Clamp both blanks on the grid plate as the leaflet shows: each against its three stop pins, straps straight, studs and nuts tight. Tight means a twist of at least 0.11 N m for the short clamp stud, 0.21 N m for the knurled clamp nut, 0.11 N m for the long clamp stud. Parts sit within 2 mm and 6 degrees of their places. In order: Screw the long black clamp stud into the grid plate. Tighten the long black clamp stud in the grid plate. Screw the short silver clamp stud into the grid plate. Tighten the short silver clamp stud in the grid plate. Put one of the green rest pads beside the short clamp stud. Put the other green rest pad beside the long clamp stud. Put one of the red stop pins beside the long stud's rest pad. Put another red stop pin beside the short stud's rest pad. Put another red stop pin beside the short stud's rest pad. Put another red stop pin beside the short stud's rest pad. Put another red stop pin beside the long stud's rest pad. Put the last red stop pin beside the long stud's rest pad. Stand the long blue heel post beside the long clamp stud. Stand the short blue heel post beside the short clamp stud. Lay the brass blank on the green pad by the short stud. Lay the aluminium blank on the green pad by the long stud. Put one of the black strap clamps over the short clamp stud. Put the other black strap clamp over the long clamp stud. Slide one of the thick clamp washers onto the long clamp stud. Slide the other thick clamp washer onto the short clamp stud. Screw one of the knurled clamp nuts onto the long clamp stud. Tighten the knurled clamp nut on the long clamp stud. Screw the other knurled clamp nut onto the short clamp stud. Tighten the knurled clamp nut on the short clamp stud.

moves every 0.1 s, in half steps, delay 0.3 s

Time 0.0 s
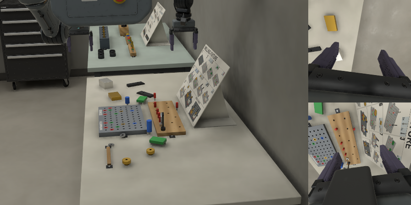C521 R533622749500600500599500512094e586539703 L410632791500600500401500488094e400589702

hold
B500500498
B499501494
B497503487
B496504480
B495505474
B494507468
B492508462
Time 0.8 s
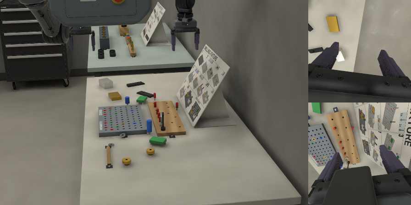C521 R536622745500600500600500508094e588539697 L414632792500600500400500492094e402589703

B491509457
B491510451
B490511446
B489512441
B488513437
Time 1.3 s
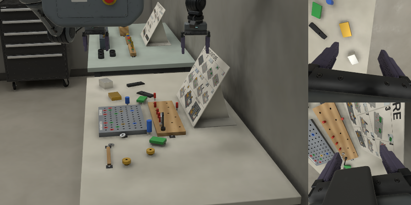C521 R547622727500600500600500492094e591539672 L434632792500600500400500507094e408589706

B487514433
B486515429
B486516426
B486516424
B485516421
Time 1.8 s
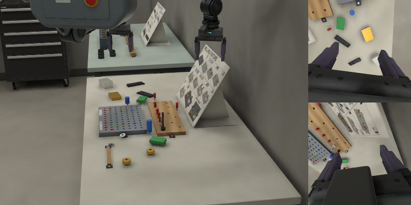C521 R560622690500600500594500465094e588539630 L469632784500600500406500535094e419589709

B485517419
B485518418
B485518418
B484517417
B484517417
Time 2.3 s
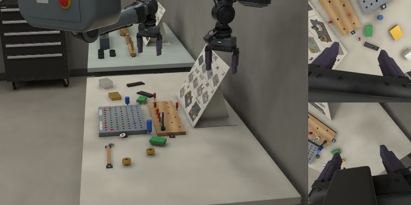C521 R562622652500600500581500441094e570539582 L500632767500600500419500559094e433589708

B485517418
B485517419
B485517421
B486516424
B486516427
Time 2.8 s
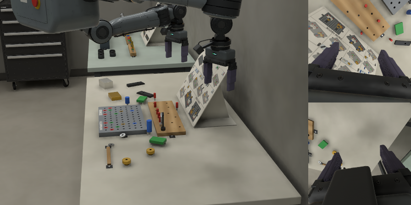C521 R549622605500600500555500417094e537539540 L531632734500600500445500583094e446589703

B487515429
B488514433
B488513437
B488512442
B490511446
